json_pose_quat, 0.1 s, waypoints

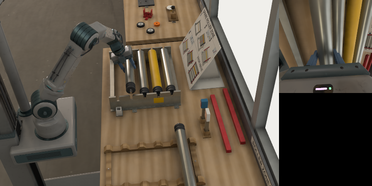R 484 325 105, 33 -3 -94, 94 -6 33, 49. Base. Camera 409 -1333 1367, 5 75 -66, 99 -13 -7
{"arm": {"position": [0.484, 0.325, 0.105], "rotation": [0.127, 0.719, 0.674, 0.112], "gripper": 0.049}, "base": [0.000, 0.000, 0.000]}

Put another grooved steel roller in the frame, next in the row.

{"arm": {"position": [0.483, 0.326, 0.108], "rotation": [0.126, 0.718, 0.674, 0.118], "gripper": 0.039}, "base": [0.000, 0.000, 0.001]}
